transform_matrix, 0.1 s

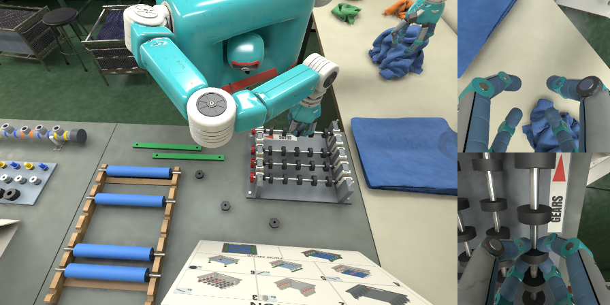R 343 46 852, 1 -1 -100, -23 97 -1, 12, tips 0 -13 122, 13 0 123, 0 12 122, -12 0 122. L 304 441 1000, 1 0 -100, -54 -84 0, 42, tips 0 27 123, 27 0 123, 0 -28 123, -27 0 123. Base. Camera 662 -346 1417, -51 24 -83, 46 89 -3
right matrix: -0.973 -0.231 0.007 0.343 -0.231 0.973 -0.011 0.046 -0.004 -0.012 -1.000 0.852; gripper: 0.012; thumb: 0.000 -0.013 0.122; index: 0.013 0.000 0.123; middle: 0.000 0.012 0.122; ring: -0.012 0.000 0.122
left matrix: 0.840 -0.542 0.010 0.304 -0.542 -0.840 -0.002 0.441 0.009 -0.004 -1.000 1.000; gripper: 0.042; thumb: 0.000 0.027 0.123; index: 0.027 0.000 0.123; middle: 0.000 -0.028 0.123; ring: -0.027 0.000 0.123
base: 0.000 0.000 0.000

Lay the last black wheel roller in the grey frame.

right matrix: -0.973 -0.231 0.007 0.343 -0.231 0.973 -0.010 0.046 -0.005 -0.012 -1.000 0.837; gripper: 0.000; thumb: -0.001 0.004 0.111; index: -0.014 0.004 0.103; middle: -0.003 -0.013 0.105; ring: 0.013 0.004 0.105
left middle: 0.000 -0.027 0.122
